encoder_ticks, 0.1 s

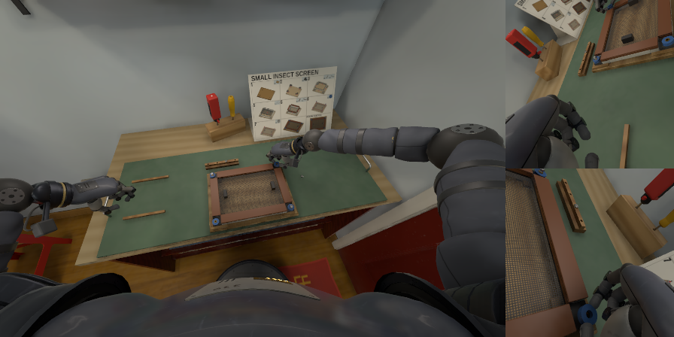R joints 82 37 -114 87 87 -24 -5, 563 -108 857, 0 0 -100, 56 83 0, 10, tips 17 29 107, 18 63 108, 7 44 67, -10 42 59, -22 41 53. L joints -32 47 40 123 -97 80 141, 335 404 957, 0 0 -100, -74 67 0, 8, tips 17 -31 106, 18 -64 108, 6 -44 74, -10 -40 66, -22 -39 59. Torso joints 755. Base. Head 0 55. Camera 122 0 1455, 57 0 -82, 0 -100 0
2977,2465,746,3041,3040,1781,1992,10,17,29,107,18,63,108,7,44,67,-10,42,59,-22,41,53,1688,2583,2508,3445,940,2954,3656,8,17,-31,106,18,-64,108,6,-44,74,-10,-40,66,-22,-39,59,755,0,0,2048,2047,2674

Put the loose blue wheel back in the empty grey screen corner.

2977,2465,746,3041,3040,1781,1991,6,18,31,105,19,58,106,7,44,67,-10,42,59,-21,41,53,1688,2583,2508,3445,940,2954,3656,8,17,-31,106,18,-63,108,6,-44,74,-10,-40,65,-21,-39,59,755,0,0,2048,2047,2674
